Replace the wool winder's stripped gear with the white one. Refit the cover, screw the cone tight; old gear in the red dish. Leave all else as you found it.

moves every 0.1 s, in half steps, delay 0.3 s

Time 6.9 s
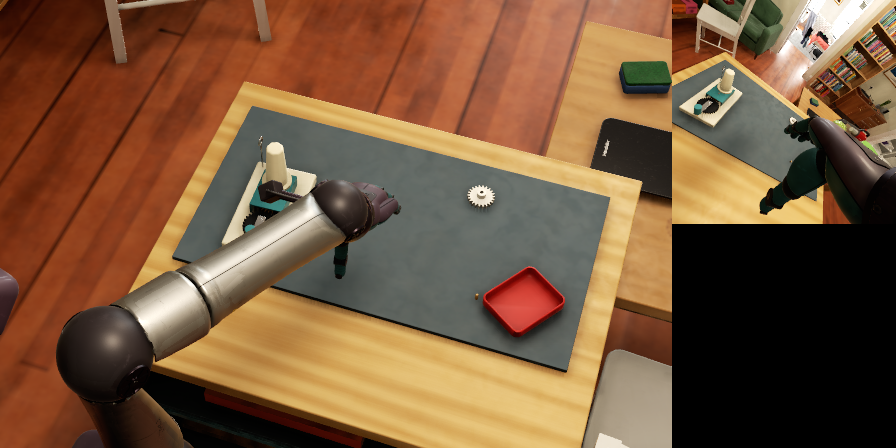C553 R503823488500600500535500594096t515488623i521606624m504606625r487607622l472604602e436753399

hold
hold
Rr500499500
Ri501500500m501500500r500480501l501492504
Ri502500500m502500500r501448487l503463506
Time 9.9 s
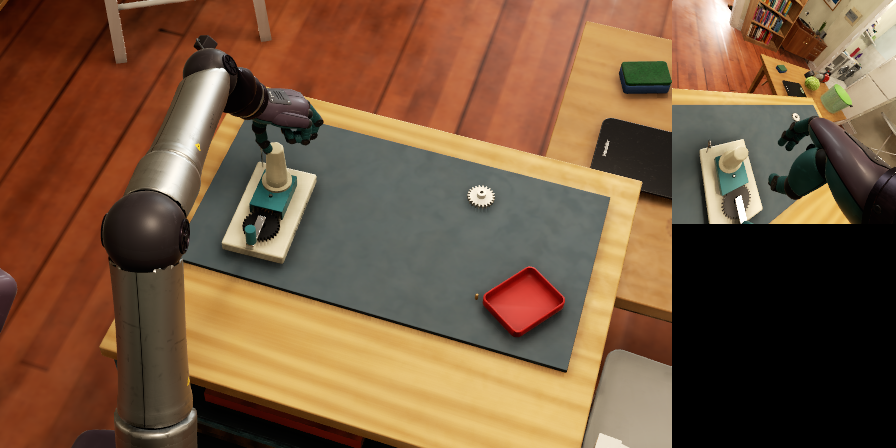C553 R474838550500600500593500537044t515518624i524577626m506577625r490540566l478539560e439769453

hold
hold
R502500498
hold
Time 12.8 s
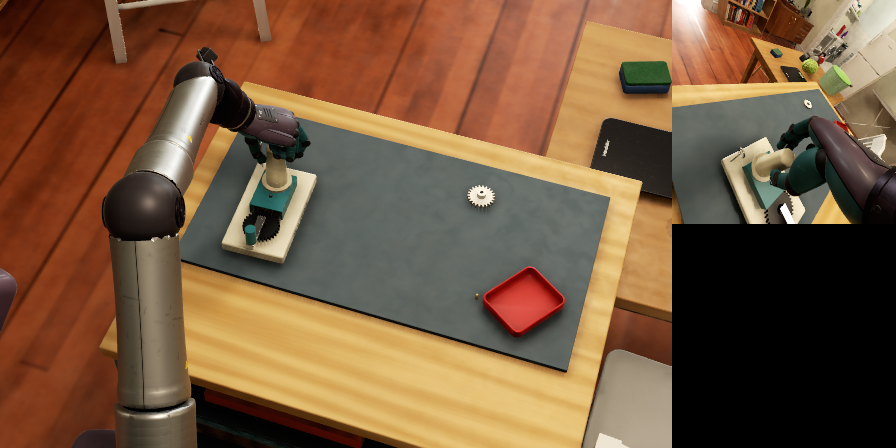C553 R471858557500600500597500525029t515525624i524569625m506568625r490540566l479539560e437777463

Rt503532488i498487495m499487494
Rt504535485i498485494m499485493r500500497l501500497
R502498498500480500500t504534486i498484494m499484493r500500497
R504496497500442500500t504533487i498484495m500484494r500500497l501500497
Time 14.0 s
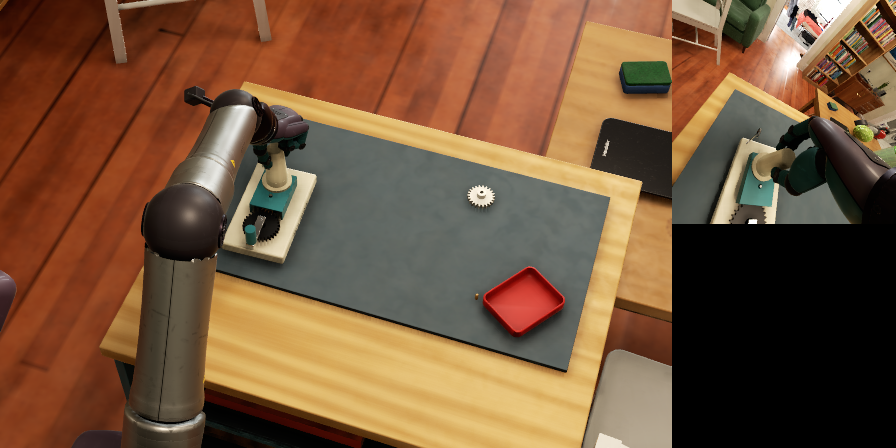C553 R471858557500600499538501593023t516527624i524565625m506566625r490540558l479540553e457769451

R504498497505374503500t501522493i499491497m500491497
R504498497503372504500t501523493r500501499l500501499
R504498499503370504500r500502499
R504498499503370504500t501524492i498491497m500490496
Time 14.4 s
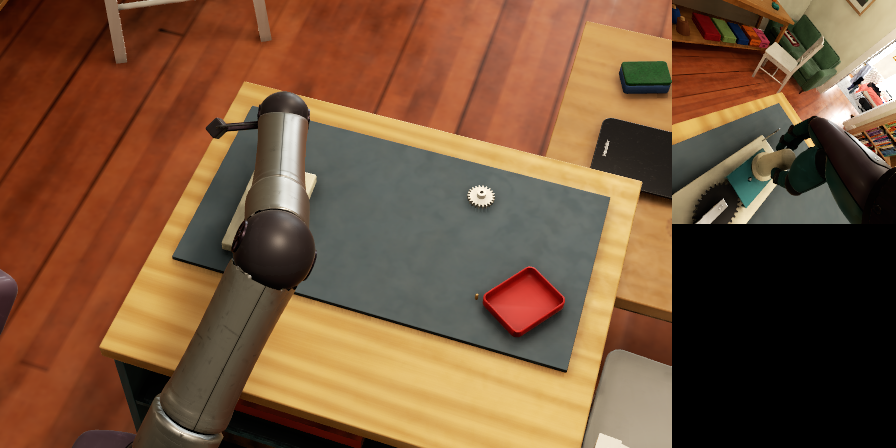C553 R471858557501600499471502596023t515527624i524565625m506565625r490541557l478541551e484780448

R504498499501384504500t501515496i499494499m500494498r500501500
R502498498501416504500t499502500i500499500m500499500r500499500
R502498498500450502500t498498500i500501500m500502500
R501500496500476502500t498496500i500503500m500504500r500499500
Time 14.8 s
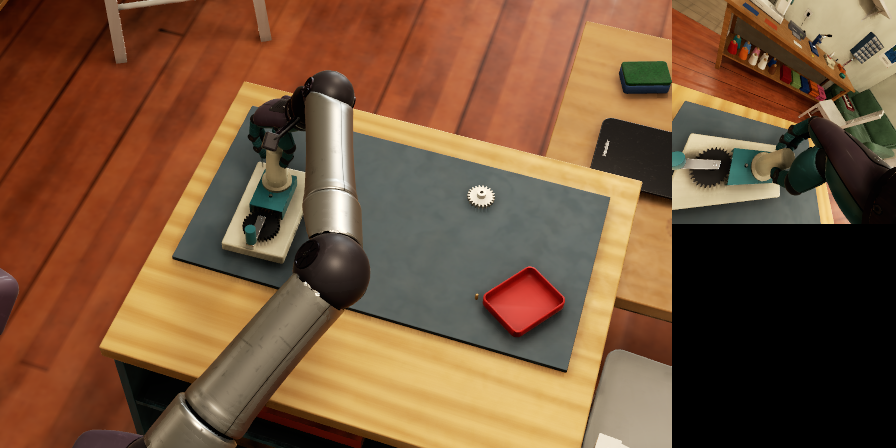C553 R471858557501600500416501554024t517527624i524566625m506565625r490543556l478542551e495800457

R502500498500506502500t498496500i500503500m500504500e508506498
R500498498500550500500e522466457
R500496498500592500500
R499496496500620500500i500501500m500501500r500499502l500499501
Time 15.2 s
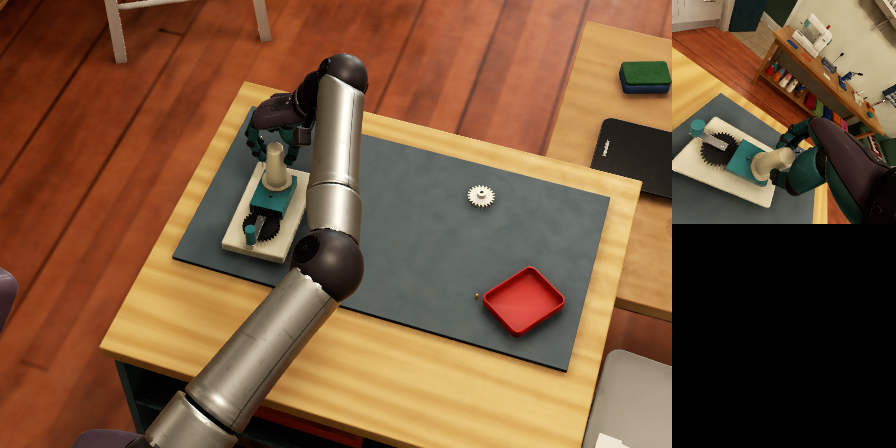C553 R472858557500600500407500536031t516523624i524569625m506569625r490542556l478542551e494806462

R499498494500634502500m500501500r500499506l501498505
R497502496500638502500i500502500m500501500l500499504
R499502496502636502500l501498504
R501500496502632500500r500500502l500499504
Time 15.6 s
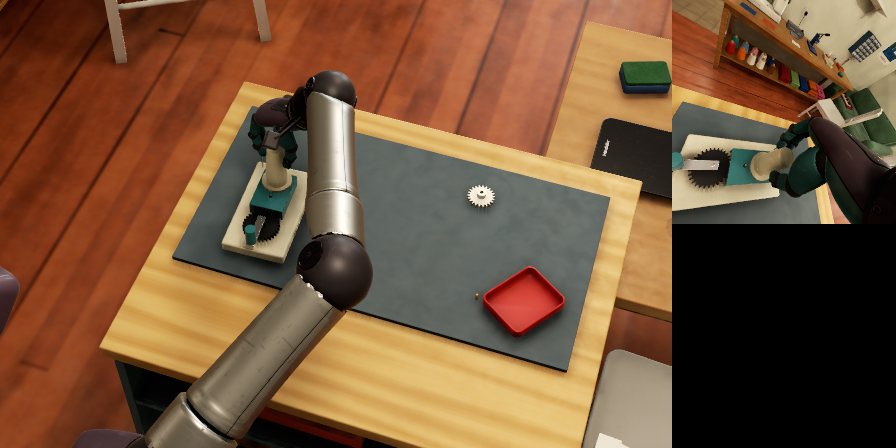C553 R471858557501600499441501580034t516522625i524570625m506571625r490541558l478541552e494791450

R504496497504630499500r500500502l501499504
R504490497504628499500r500500502l500500503
R504486499506628499500r500500502e332478535
R504486499504630497500r500500502e356504546
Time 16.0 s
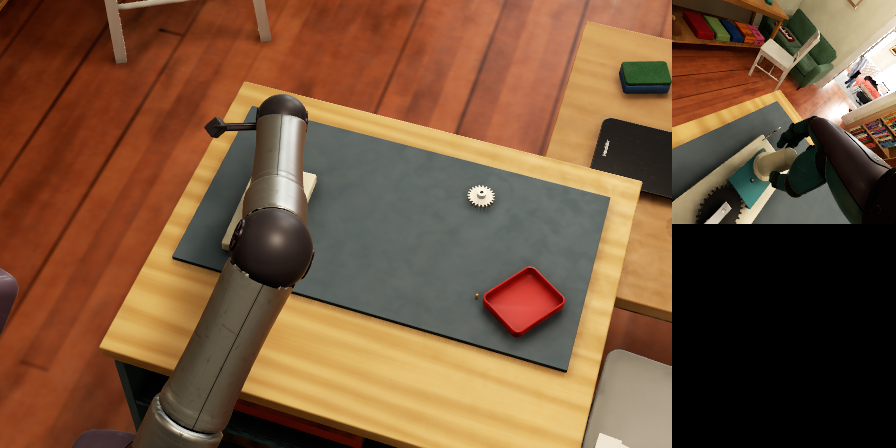C553 R471860557499600498511502599035t516521625i524572625m506571625r490540563l479539558e469772449

R502488500503634495500e382530560
R502492500501636496500e403552573
R500494500501638496500
R500494498499638496500
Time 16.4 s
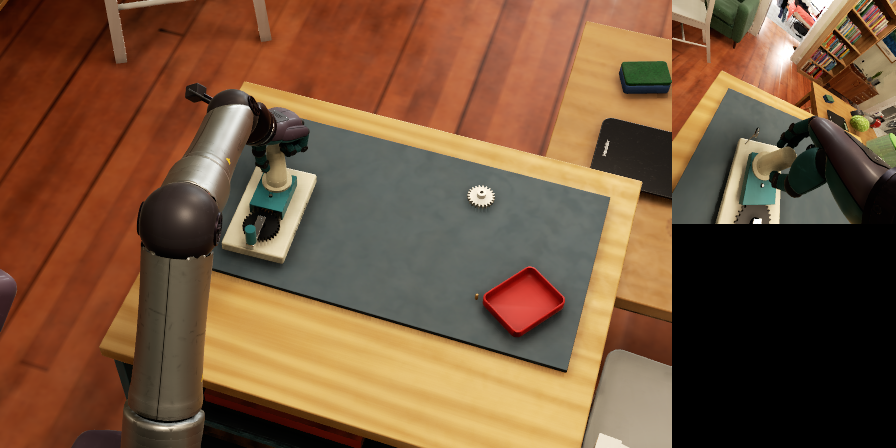C553 R472859557498600499573502568035t515521625i524572625m506571625r490540565l478539559e445771455

R498496498500636498500
R497498496498626498500
R495500495498612498500
R497500495498598500500t500506500i500495500m500495500
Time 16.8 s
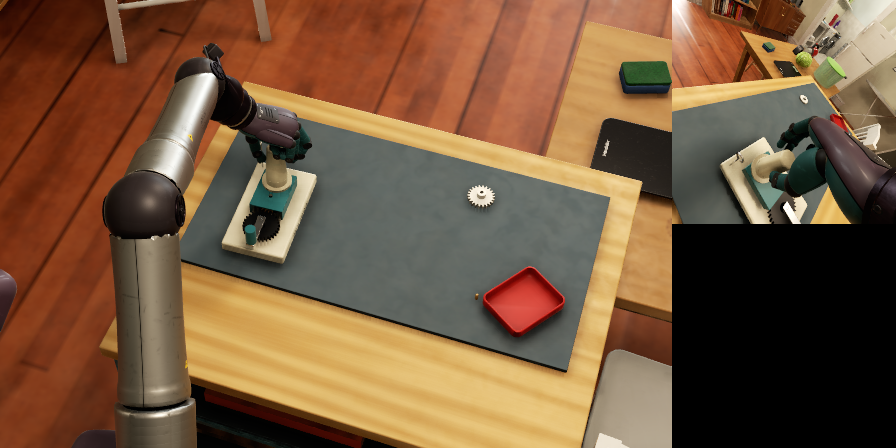C553 R472858557499600501600501498035t515521625i524572625m506571625r490540566l478539559e435783469

R497500495498574500500
R497500495498548500500i500495500m500495500
R498500492498526500500t500506498i499498499m500498499
Rt502519494i498492497m499491496r500500498l501500498
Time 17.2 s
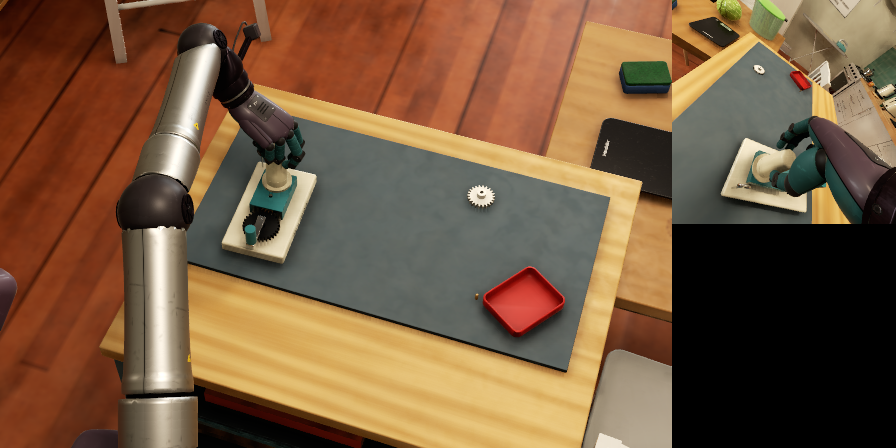C553 R472858558500600501583500444028t515525625i524568625m506568625r490540566l478539559e438803482

Rt503531488i498486495m499485493r500500497
Rt503533486i498484495m499483493l501500497
Rt503534486i498484495r500500497
Ri497484495m500483493r500500497l501500497
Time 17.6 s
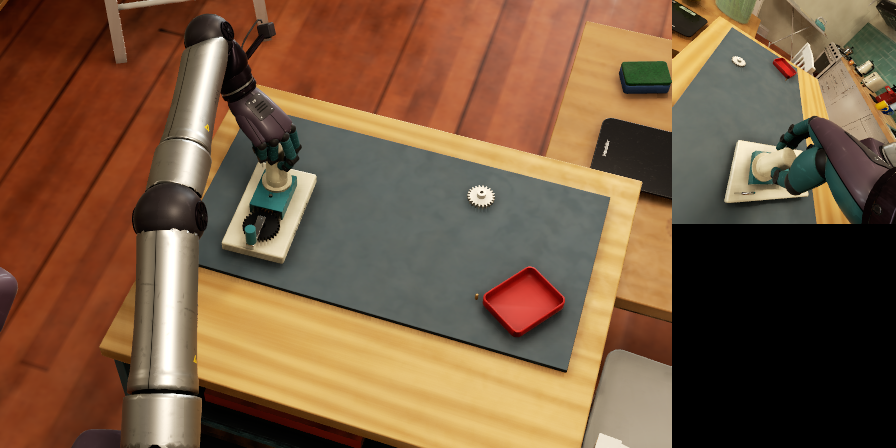C553 R471858557500600500576500435023t516528624i524566624m506567624r490540564l479539558e439809485

R501498496500484500500t502532487m500484494
R501498496500458500500t502529489i498486496m500486495r500500497l500500498
R501498496500430500500t501525492i499489497m499488496l500500498
R501498496500408500500t501522493i499490497m499489496r499501497
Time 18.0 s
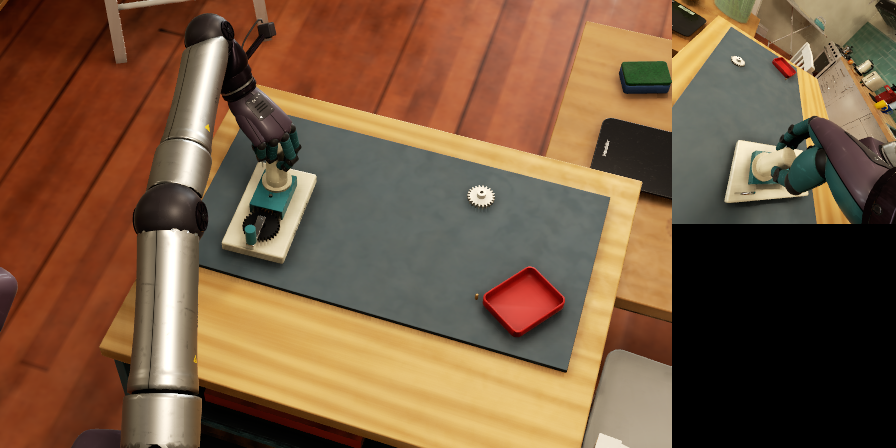C553 R471858557500600500577500436023t516528624i523565625m506567625r491540561l480539555e439808484

R501498496500392500500t501520494i499492498m500490497l500501498e486376415
R501498496500382500500t500518494i499493498m500491497
R501498496502378500500t500518495m500492497r500501499
R501498496502376500500t500518495i499494498l500501499
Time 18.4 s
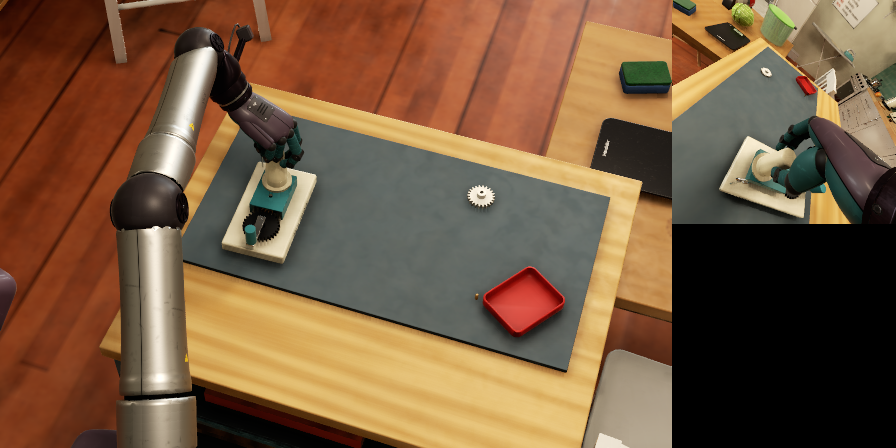C553 R471858557500600500597500475023t516527624i524565625m506566625r490541558l479539553e434790474

R501498496502376500500t500520494i499493498r500501499
R501498496502374498500t501521493m500491497r500501499l500501499
R501500496502374500500t501522493i499492498r500501499
R503500495502376500500t501523492m500490496l500501500
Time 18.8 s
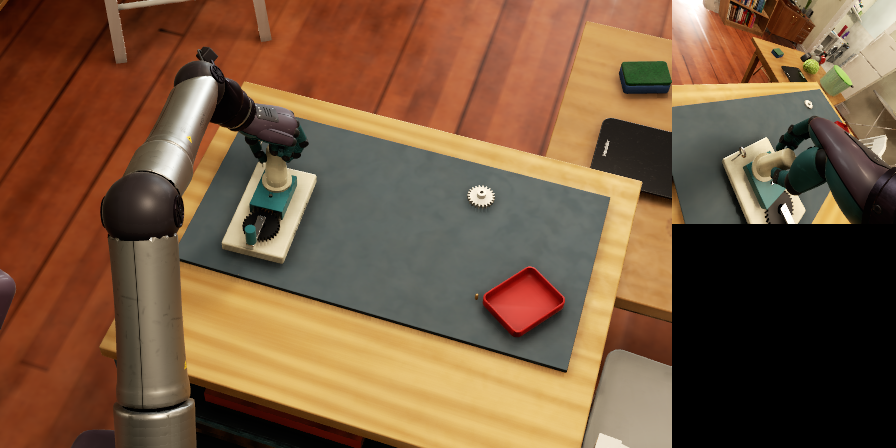C553 R471858557499600500591501542023t516527624i524565625m506566625r490542557l478541551e439774460

R504500497502380500500t501524492i498491497m500489496
R504500497502380500500e666522461
R504500497502378500500i498490497
R504500499502376502500
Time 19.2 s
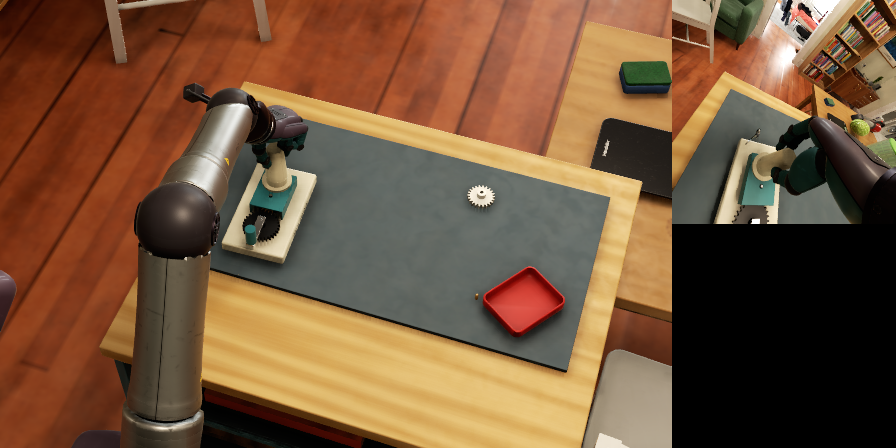C553 R471858557499600499543501590023t516528624i524565625m506567625r490543556l478542551e454769451

R504498499505376503500
R506498499505376503500
R506498499503376504500
R504498501503376504500
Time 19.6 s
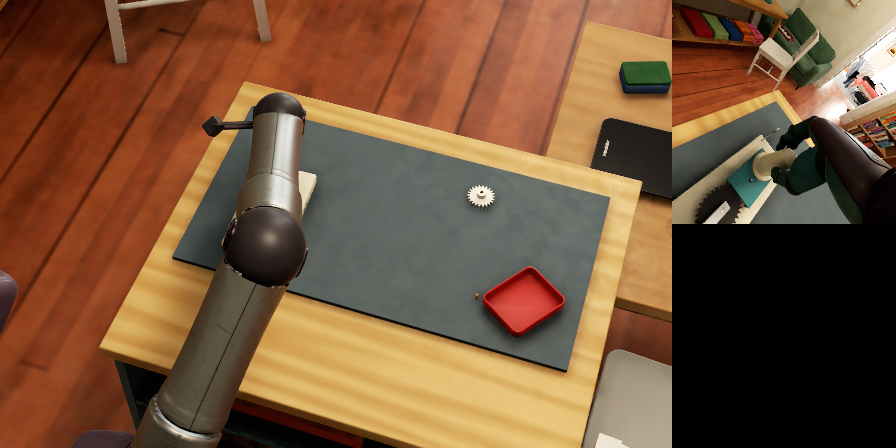C553 R471858557501600498476502597023t516527624i524565624m506566625r490543556l478542551e482779448

R504498501501376504500t500521493i499492498m500491497
R504498499501398504500t499510497i499496499m500496498
R502500500501430504500t499500500i499500500m500501500
R502500500500462502500t499498500i500502500m500503500
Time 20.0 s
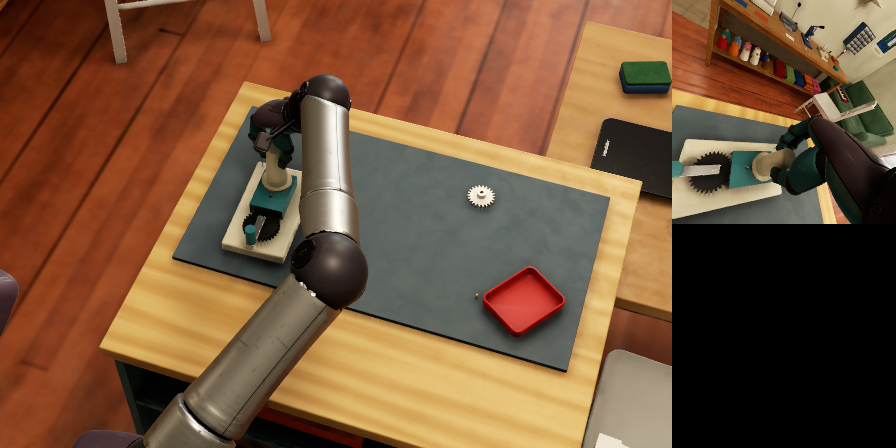C553 R471858557501600500420501560023t517527624i524565625m506566625r490543556l478542551e495798455

R502500498500484502500t498496500i500504500m500505500
R502498500500524500500
R502498498500572500500m500502500e528446439
R501496496500610500500t499499500r500498502l500499501
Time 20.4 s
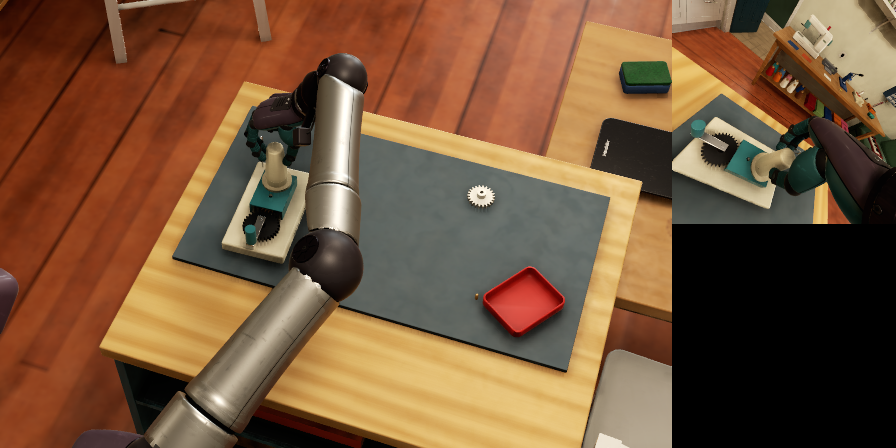C553 R471858557500600501406500533029t517524624i524568625m506569625r490543556l478542551e493806463

R501498494500628502500i500501500r500498506l501498505
R499500496500636502500i500502500m500501500r500500505l500499504
R499502496502638502500r500499503l501498504
R502500498502634500500r500500502l501498503
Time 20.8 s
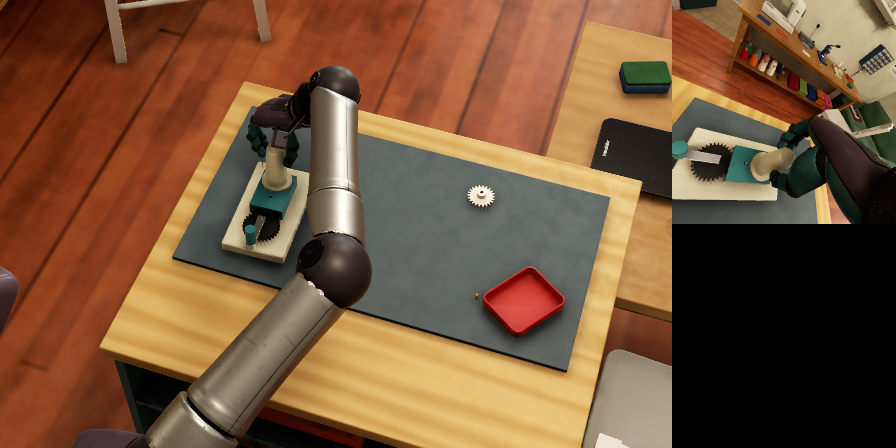C553 R471858557501600499431501573033t515522624i524570625m506571625r490541558l478541553e495794452

R504496497504628499500r500500502l501499503
R504492497504626499500r500500502
R504488499504626499500r500500502
R504486499504628499500r500500502l500500502
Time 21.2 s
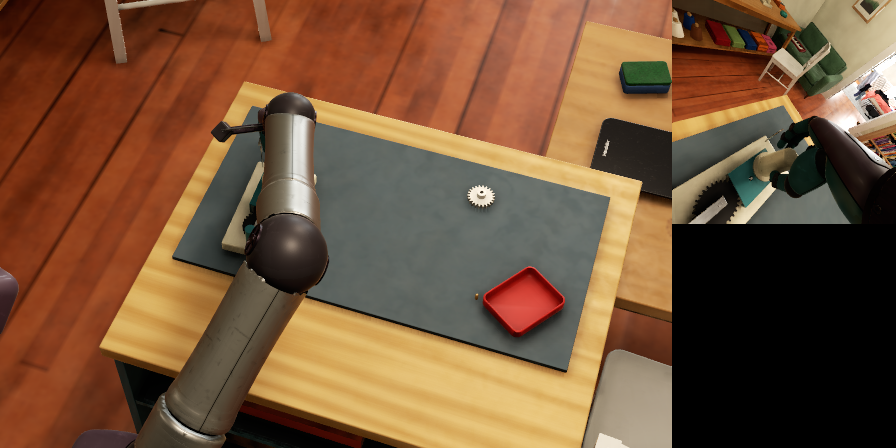C553 R471860557500600498490502599035t515522624i524571625m506572625r490540562l479538557e482778448

R504488501504630497500r500500502e363514549
R502490502503634495500l500500501
R502492500501638496500
R500492500501640496500
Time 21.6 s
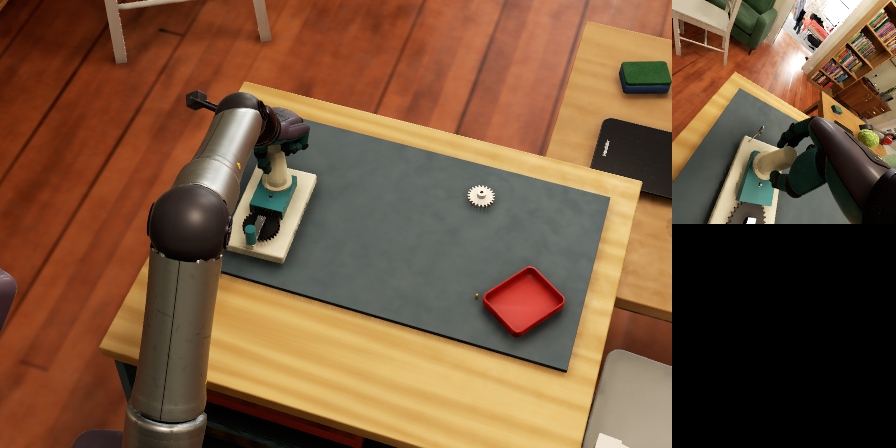C553 R471859557498600499563502577035t515522624i524572625m506572625r490541565l479539560e448770454

R500494498499640496500
R497496496500634498500
R495498497498622498500
R495500497498610500500
